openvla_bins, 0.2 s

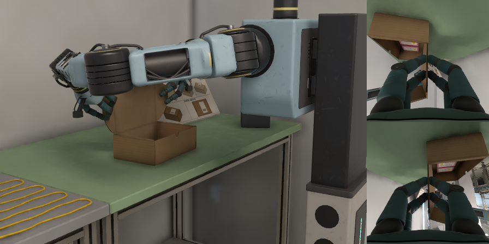R -68 -85 1711, -46 76 -45, 76 9 -64, 0, tips 18 -5 131, 19 7 131, -19 8 131, -19 -5 130. L -224 -31 1464, 32 51 80, -91 -5 40, 0, tips 18 5 130, 19 -8 131, -19 -8 130, -19 5 130. Base. Camera 417, 0 -98 -20

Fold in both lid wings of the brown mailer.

133 130 122 130 171 135 0 128 128 128 128 128 128 128 128 128 128 128 128 136 128 126 126 82 120 0 128 128 128 128 128 128 128 128 128 128 128 128 128 128 128
